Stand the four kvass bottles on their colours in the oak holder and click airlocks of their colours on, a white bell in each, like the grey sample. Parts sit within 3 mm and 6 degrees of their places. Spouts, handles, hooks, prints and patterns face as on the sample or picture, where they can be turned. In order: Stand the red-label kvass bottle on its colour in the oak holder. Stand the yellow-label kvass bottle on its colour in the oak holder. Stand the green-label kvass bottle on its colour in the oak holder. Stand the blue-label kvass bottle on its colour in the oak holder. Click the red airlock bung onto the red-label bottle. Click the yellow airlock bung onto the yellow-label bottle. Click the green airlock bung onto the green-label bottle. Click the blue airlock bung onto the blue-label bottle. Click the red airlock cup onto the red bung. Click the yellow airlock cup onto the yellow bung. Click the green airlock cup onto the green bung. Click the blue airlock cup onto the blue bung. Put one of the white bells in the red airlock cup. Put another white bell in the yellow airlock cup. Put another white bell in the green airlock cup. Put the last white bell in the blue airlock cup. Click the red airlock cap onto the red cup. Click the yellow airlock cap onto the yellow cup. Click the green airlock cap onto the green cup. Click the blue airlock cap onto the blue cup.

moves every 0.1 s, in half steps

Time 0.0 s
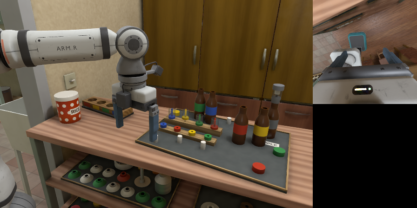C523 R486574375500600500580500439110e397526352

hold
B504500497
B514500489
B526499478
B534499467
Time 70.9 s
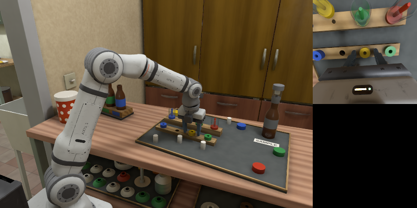C523 R540627466510598517587500451054e461535411

hold
R500500500
hold
R500500500500500500460
R500498500500500500460
R500498500500500500460
R500500500500500500460
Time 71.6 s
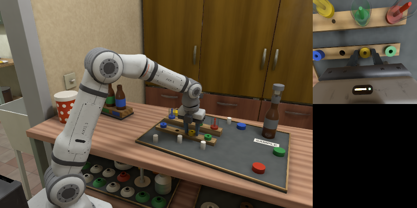C523 R540626466510598517587500451036e461535411

R500500500500500500464
hold
hold
hold
R500480500
R499456503
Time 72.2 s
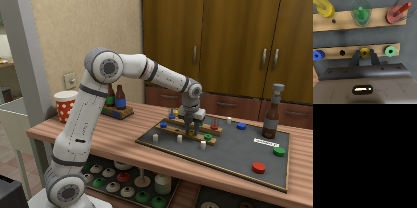C523 R540625466510598517587500451030e461535411

R491432511
R483422525
R469422548500496500500
R455430569501490502500
R444446586501488502500
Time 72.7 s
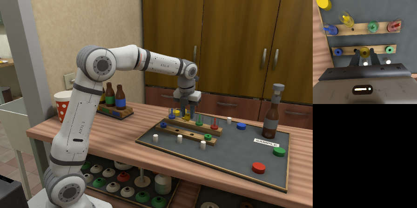C523 R534607475509598517588500453030e455533411

R437460592500488500500
R433470591500486500500
R431472590500486500500
R425474587501488502500
R423474586501488502500
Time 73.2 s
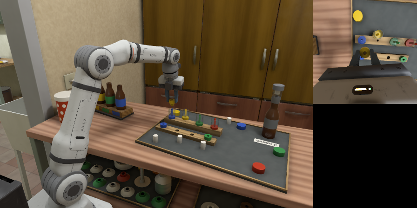C523 R517598498507598517593499463030e452535419

R420474583502488499500
R419474579502486499500
R415474576501488502500
R413474575501488502500
R410474572500488500500
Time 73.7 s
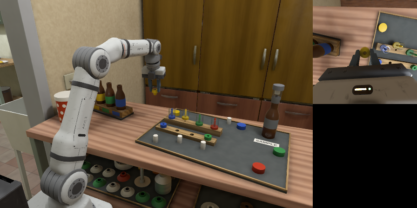C523 R496592519505598518596500474030e447537428

R406474566500486500500
R405472563500486500500
R404474561501488502500
R401474558501488502500
R398474554501488502500
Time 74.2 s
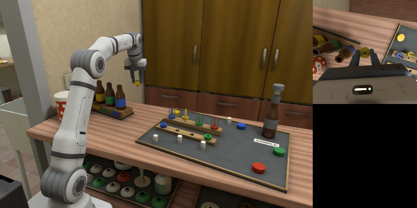C523 R474586534504598518599500483030e441540437

R397474551500488500500
R395474547500488500500
R394474543503486501500
R393474539503486501500
R391476534500488500500
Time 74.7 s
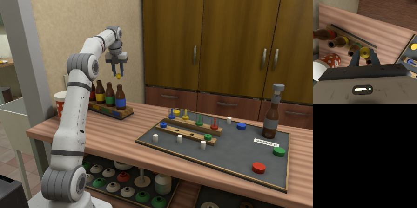C523 R447579546501598519600500495030e432545447

R390480532500488500500
R394488528500488500500
R404498523501488502500
R424514519501492502500
R447528513
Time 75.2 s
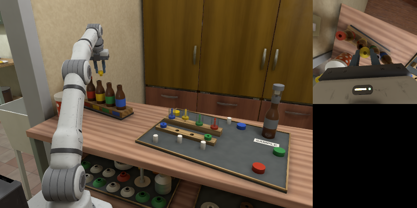C523 R419576554499598519600500506030e422552456

R473532507
R490526501
R499514498
hold
hold
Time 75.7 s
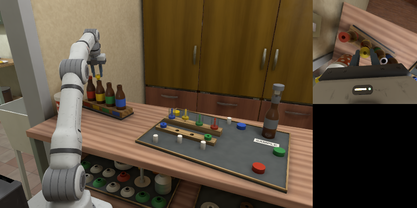C523 R415582555499598519600500506030e421551455

hold
R503502501
R504506501
R504514499
R504516499
R501516497
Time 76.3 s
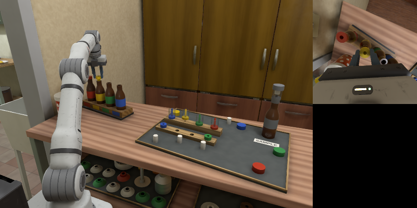C523 R416584555499598519600500506030e421550454

R500516500
hold
hold
hold
R501522502
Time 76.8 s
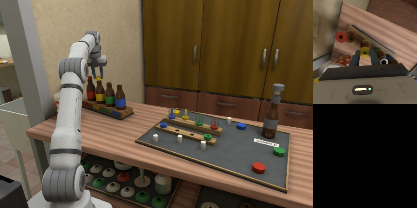C523 R416585554499598520600500506030e421549453

R501530502
R501536502
R501542502496500499500
R499548504
R499552504
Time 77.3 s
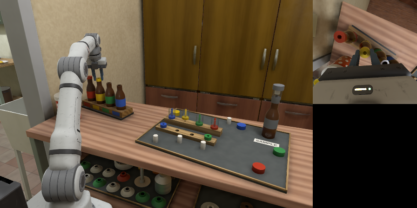C523 R416587554499598522600500506030e421548452

R499546504
hold
hold
R499528504
R501510504
